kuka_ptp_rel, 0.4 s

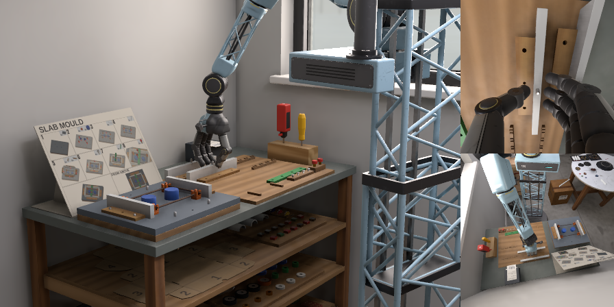R joints 14 71 22 91 -51 25 28, 759 28 928, 5 1 -100, 97 22 5, 25, tips 0 -26 176, 30 24 178, 0 23 178, -30 24 178. Torso joints 830. Base. Camera -1216 1608 1543, 75 -63 -23, -64 -76 -1

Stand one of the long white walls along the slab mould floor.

PTP_REL {A1 0.00, A2 1.54, A3 0.00, A4 -0.96, A5 -1.38, A6 -0.30, A7 0.90}
GRIP(25.2)
